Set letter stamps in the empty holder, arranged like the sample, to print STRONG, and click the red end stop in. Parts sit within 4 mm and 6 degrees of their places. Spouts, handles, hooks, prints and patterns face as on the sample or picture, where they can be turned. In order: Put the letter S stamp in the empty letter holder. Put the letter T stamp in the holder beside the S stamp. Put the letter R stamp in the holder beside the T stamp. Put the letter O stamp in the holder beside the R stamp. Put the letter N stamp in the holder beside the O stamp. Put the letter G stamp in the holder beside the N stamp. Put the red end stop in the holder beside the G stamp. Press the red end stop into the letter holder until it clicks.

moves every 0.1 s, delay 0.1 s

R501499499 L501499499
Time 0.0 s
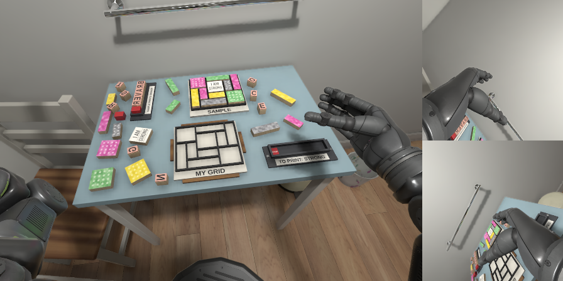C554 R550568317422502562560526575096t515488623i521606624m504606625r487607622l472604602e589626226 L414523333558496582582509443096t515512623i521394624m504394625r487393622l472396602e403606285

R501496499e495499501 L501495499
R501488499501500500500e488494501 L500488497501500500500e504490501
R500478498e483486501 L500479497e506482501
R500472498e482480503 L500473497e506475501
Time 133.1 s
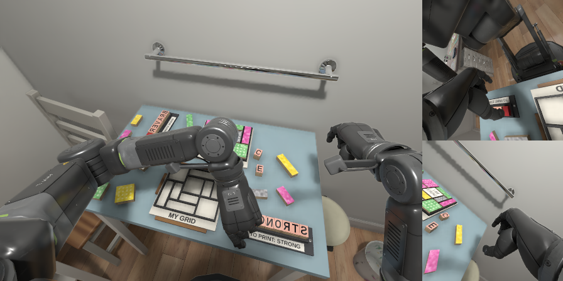C549 R576602327506594533508467594034t514513624i515580625m507544574r490540566l479539560e586626243 L515621290526596511487492599051t515498624i515408625m506457574r490460566l478461559e430595315

L483490484498486499500
L487492488499488500500
L492495492499492500500
L497497496
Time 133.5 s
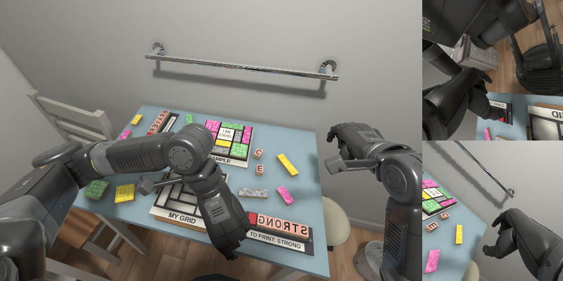C549 R576602327506594533508467594034t514513624i515580625m507544574r490540566l479539560e586626243 L508617284524596515467494594051t515498624i515408625m506457574r490460566l478461559e421594313

hold
hold
hold
hold
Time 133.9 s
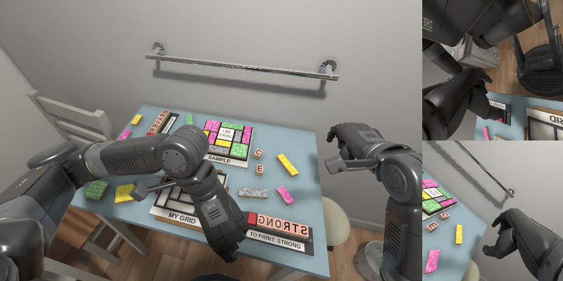C549 R576602327506594533508467594034t514513624i515580625m507544574r490540566l479539560e586626243 L507617283523596515464495593051t515498624i515408625m506457574r490460566l478461559e420594312

hold
hold
hold
hold
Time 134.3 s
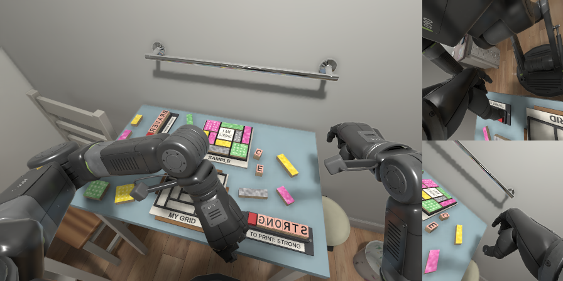C549 R576602327506594533508467594034t514513624i515580625m507544574r490540566l479539560e586626243 L507617284523596515464495593051t515498624i515408625m506457574r490460566l478461559e420594312

hold
hold
hold
hold
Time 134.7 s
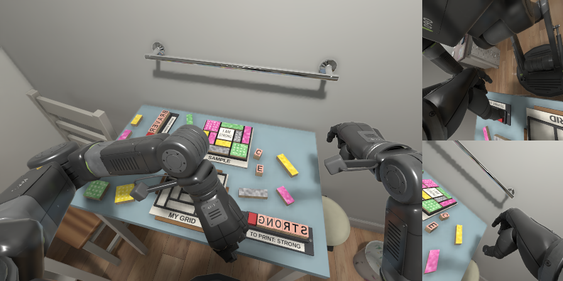C549 R576602327506594533508467594034t514513624i515580625m507544574r490540566l479539560e586626243 L507617284523596515464495593051t515498624i515408625m506457574r490460566l478461559e420594312

done
